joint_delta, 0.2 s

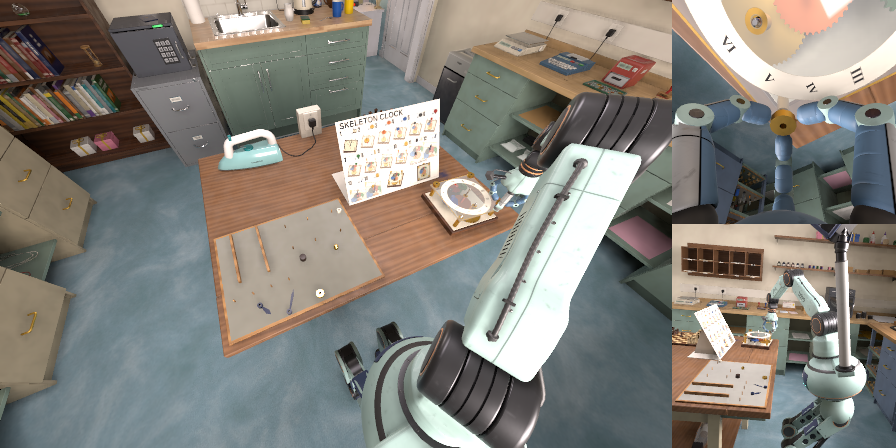R joints 61 45 75 10 56 1, 268 -537 84, -1 -1 -100, 39 -92 0, 28, tips 0 -22 133, 19 11 133, -19 11 132. Torso joints 222. Base. Head -24 55. Camera 41 181 679, 52 -23 -82, -41 -91 0

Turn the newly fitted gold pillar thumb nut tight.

R499502496497505224499t500500500i500500500m500500501 B500500500 E501500
